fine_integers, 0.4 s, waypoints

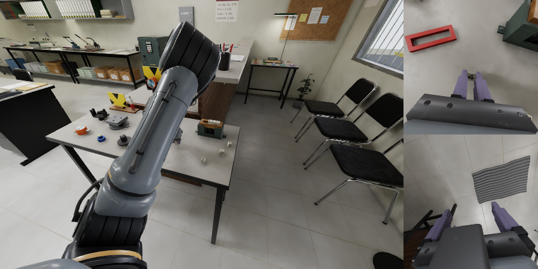R 461 46 707, 0 1 -100, -59 -81 -1, 94. L 182 698 897, 21 44 -87, 91 -42 0, 19. Base. Head 77 37. Camera 179 85 1392, 18 78 -61, 97 -22 0
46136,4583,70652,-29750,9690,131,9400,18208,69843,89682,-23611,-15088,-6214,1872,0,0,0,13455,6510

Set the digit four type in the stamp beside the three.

46150,4604,70670,-29749,9689,130,9400,19133,70101,97991,-26639,-10781,-6913,0,1,0,-1,13451,6511
